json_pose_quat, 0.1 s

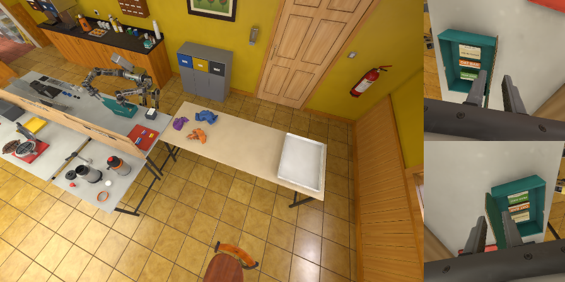R 547 -203 277, 0 24 -97, -100 2 0, 26. L 554 163 277, -1 -24 -97, 100 -2 0, 26. Base. Camera 1478 1673 1733, -48 -18 -86, -34 94 -1
{"right": {"position": [0.547, -0.203, 0.277], "rotation": [0.085, -0.694, 0.709, 0.086], "gripper": 0.026}, "left": {"position": [0.554, 0.163, 0.277], "rotation": [0.083, 0.710, 0.694, -0.087], "gripper": 0.026}, "base": [0.000, 0.000, 0.000]}

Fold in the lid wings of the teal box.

{"right": {"position": [0.546, -0.202, 0.277], "rotation": [0.085, -0.695, 0.709, 0.086]}, "left": {"position": [0.554, 0.164, 0.277], "rotation": [0.084, 0.709, 0.694, -0.087]}, "base": [-0.003, 0.000, 0.028]}
